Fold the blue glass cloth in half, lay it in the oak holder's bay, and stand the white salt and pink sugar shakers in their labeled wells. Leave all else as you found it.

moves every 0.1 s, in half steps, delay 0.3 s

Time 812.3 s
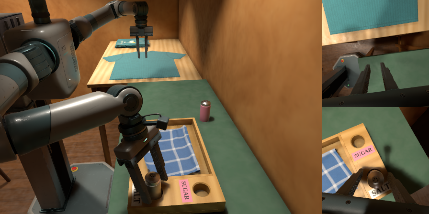C530 R495627355526596486451500413076e405561320 L469602575498600500600502509032e420543643

R517406546
R533440583500498500500e583456521
R545472612500496500500e606448530
R550490625500494500500
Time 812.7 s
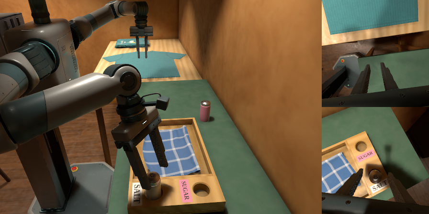C530 R496612356526596486451501413076e406560320 L469602575498600500600502509032e420543643

R551498629
R551500631500494500500
R551502631
R551502633500494500500e623458571
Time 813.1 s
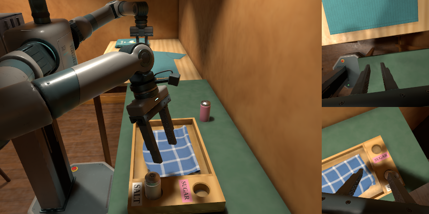C530 R503608373526596486453500412076e421553324 L469603575498600500600502509032e420543643

R551502631e620460579
R551502631502494500500e614464586
R551504631502494500500e609470590
R553504631502494498500
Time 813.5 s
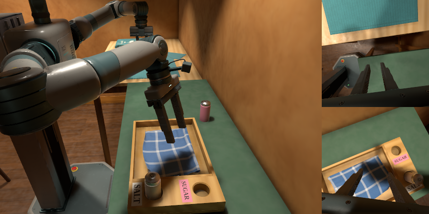C530 R512608394526596486455500411076e441546334 L469602575498600500600502509032e420543643

R553502631502494498500
R553502631502494498500
R551502631500494500500
R551502631500494500500
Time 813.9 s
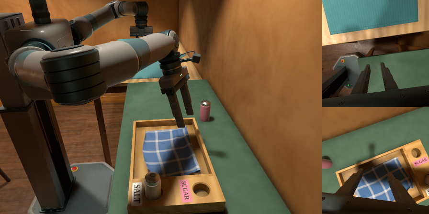C530 R521609416526596487457500410076e459540348 L469603575498600500600502509032e420543643

R551504631e578492620
R551504631502494498500e570494623
R551502627502494498500
R548502621502494498500
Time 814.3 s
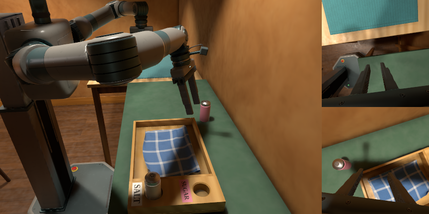C530 R530609437526596488460499408076e475538366 L469603576498600500600502509032e420543643

R542502604
R533500583502496498500
R520500550
R509498523
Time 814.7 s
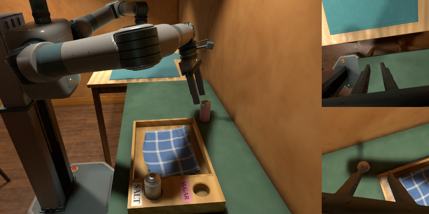C530 R539610458527596489463499407076e485537385 L469603576498600500600502509032e420543643

hold
hold
hold
hold
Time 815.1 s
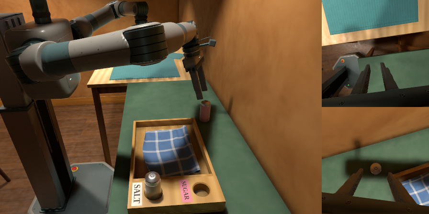C530 R542611466527596489464500407076e489538396 L469603576498600500600502509032e420543643

R507528493
R517556488
R524582485
R528586485
R523580487
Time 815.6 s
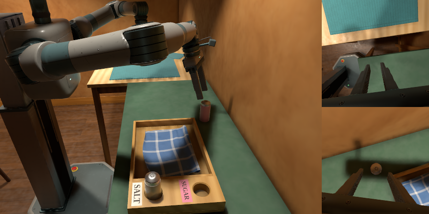C530 R543611466528596490464500407076e489538396 L469603576498600500600502509032e420543644

R517564490
R509540493
hold
hold
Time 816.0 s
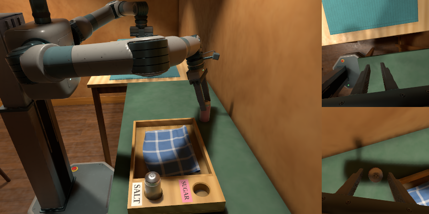C530 R547625464527596490464500407076e491546396 L469603576498600500600502509032e420543644

hold
hold
R498500498500500500460
R498498498500500500460
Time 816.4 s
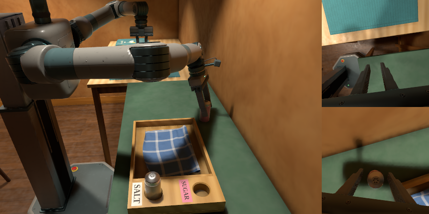C530 R548630464528596490464500407076e491550396 L469603576498600500600502509032e420543644

R498498498500500500460
R498498498500500500460
R498494498500500500490
R498468498500500500490
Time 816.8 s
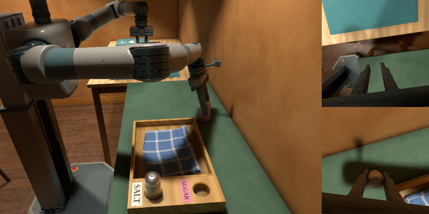C530 R548630464527596489464500407043e491550396 L469603576498600500600502509032e420543644

R498436496500500500490e494460499
R497402488
R493388473
R487406437500502500500
R481436404500504500500
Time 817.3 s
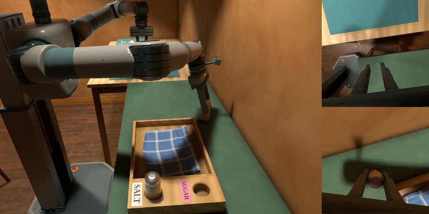C530 R548627463527596489464500407043e491547396 L469603576498600500600502509032e420543644

R476468376500506500500
R475486364500506500500
R472496360500506500500
R472500360500506500500
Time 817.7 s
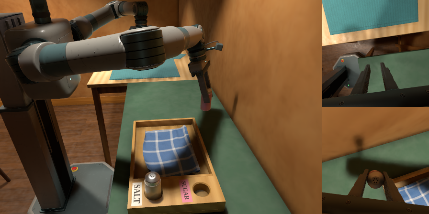C530 R547612456528596489463500407043e487539388 L469603576498600500600502509032e420543644

R472500360500506500500e437510400
R472500360500506500500e433512405
R472500360500506502500e429512409
R472502360500506502500e428514415
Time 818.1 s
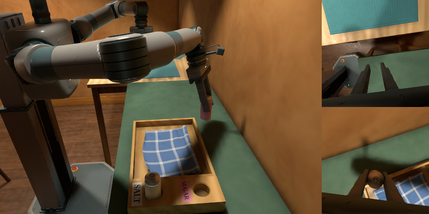C530 R543610434528595489460501408043e478540370 L469603575498600500600502509032e420543644

R472502360500506500500
R472502360498506500500
R472500360498506500500
R472500360498506500500
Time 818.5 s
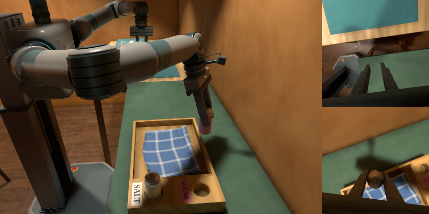C530 R539611411527596488457501410043e466542354 L469603575498600500600502509032e420543644

R472500360500506500500
R472500362500506500500
R473502364500506500500e426520452
R476506372498506500500e435516461
